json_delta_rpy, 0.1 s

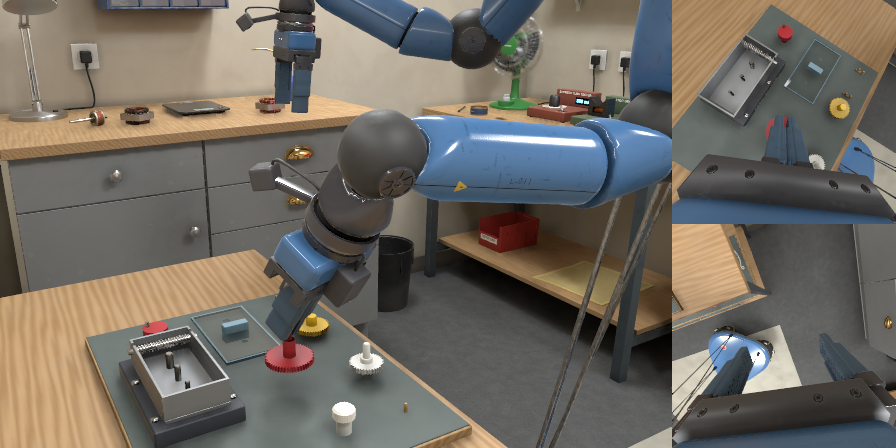R 618 -196 240, 8 2 -100, 56 -83 3, 94. L 459 363 93, 48 -22 -85, -42 -91 0, 4. Base. Camera 267 942 400, 22 -92 -31, -97 -23 -1

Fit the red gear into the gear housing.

{"left": {"position": {"x": 14.2, "y": 10.6, "z": 6.4}, "rotation": {"roll": 0.0, "pitch": 0.0, "yaw": 1.4}, "grip": 0.00}}
